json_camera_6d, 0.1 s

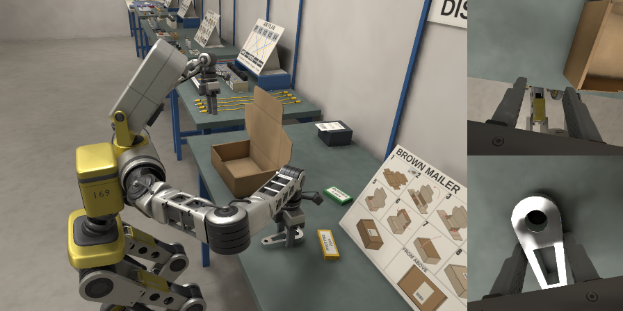R 151 242 1032, -1 87 48, 36 46 -81, 43. L -86 -182 1447, 9 96 26, 36 21 -91, 44. Base. Camera 724, 1 -87 -48
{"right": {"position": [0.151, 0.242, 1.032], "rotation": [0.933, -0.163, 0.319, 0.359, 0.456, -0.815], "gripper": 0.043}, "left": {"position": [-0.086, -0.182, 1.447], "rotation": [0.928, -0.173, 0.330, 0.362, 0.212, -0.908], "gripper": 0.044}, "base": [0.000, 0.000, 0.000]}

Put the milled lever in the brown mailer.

{"right": {"position": [0.151, 0.241, 1.032], "rotation": [0.933, -0.164, 0.320, 0.359, 0.455, -0.815], "gripper": 0.028}, "left": {"position": [-0.086, -0.182, 1.447], "rotation": [0.928, -0.173, 0.329, 0.362, 0.212, -0.908], "gripper": 0.044}, "base": [0.000, 0.000, 0.000]}
